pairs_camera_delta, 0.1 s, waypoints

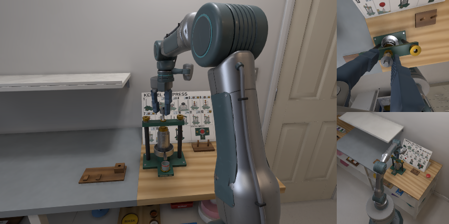R -10 -1 754, 1 94 34, 92 12 -36, 35. Base. Camera 515, -1 -94 -35

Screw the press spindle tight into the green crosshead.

position x=+1 y=-1 z=+4 rotation rx=+0.3 ry=-13.5 rz=-5.2 | base forward=+0 left=+1 turn_left=+0.0
